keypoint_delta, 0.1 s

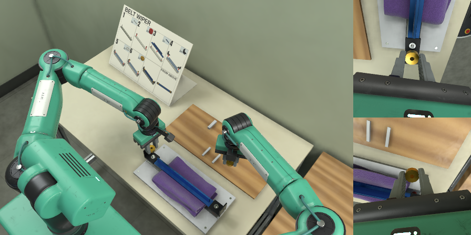R 175 1015 600, 1 100 1, 97 -1 -26, 25. L -106 1033 672, 0 100 0, -73 0 -68, 25. Base. Camera 1131, -1 79 62, 100 1 0

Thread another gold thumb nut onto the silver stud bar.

R478500446522499484474500512 L500500500519499517482499482 B500500500
